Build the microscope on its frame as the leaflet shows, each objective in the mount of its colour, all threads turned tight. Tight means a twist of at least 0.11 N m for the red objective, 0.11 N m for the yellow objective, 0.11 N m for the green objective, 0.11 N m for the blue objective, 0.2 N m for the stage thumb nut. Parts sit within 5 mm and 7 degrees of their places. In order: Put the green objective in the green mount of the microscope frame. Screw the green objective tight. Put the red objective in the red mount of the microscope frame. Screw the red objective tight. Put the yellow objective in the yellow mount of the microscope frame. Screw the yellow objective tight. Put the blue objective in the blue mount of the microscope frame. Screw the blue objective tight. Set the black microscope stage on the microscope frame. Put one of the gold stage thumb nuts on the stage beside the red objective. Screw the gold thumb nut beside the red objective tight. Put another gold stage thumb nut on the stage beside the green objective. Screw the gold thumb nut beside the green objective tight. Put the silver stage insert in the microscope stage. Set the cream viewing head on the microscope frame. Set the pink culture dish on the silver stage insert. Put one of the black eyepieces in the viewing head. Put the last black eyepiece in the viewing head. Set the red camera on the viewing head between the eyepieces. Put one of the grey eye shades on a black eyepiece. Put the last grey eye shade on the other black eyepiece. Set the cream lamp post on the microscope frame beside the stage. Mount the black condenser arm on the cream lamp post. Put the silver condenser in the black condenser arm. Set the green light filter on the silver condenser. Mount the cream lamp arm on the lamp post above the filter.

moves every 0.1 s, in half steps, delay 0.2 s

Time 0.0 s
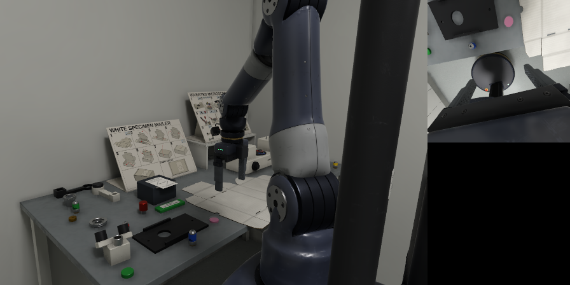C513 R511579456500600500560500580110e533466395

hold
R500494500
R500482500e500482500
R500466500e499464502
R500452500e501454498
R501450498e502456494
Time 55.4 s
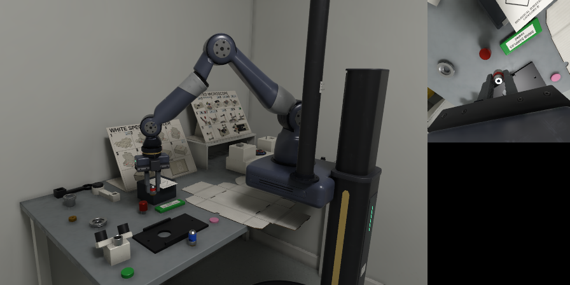C513 R449599497500600500586500552024e504476506

R565468589501462499500
R564468588501464499500
R563470586501464499500
R563472589501464499500
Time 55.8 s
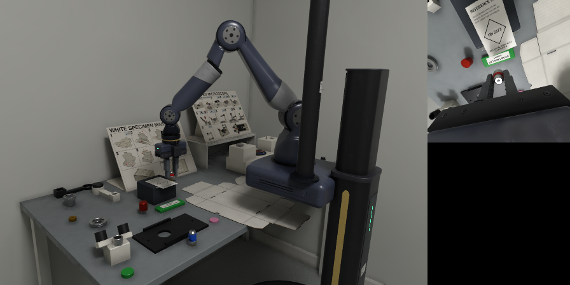C513 R462593516500600500568500573024e513466517

R564474588501464499500
R563474589500464500500
R564474591500462500500
R565476589501462499500
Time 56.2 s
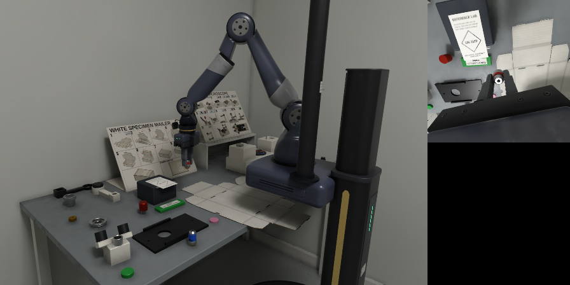C513 R475587535500600500546500589024e523459527

R565478589501464499500
R564478591501464499500
R564478591501462499500
R563480589500464500500
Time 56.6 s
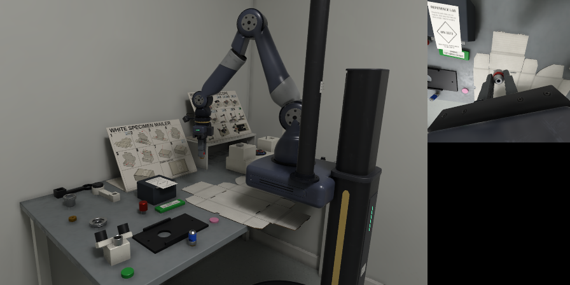C513 R489582555500600500520500598024e534454535

R564480591500464500500
R565482592501464499500
R561484590501464499500
R563484592501462499500
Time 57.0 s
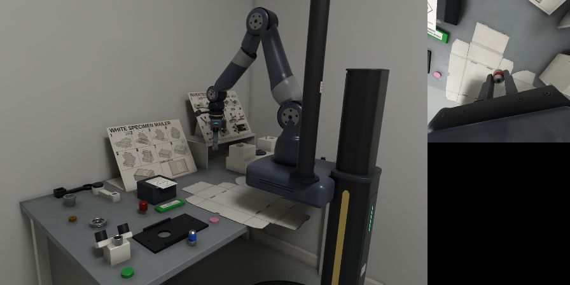C513 R503578574500600500492500600024e543452542

R565486592501462499500
R564486591501464499500
R563488592501464499500
R564490593500462500500
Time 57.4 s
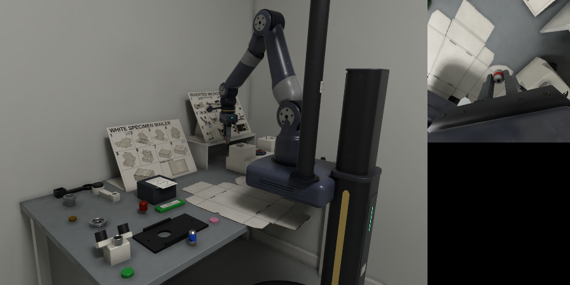C513 R516575593500600500465500594024e550453549

R564492593500462500500
R563492592501464499500
R564494591501464499500
R565496592501464499500
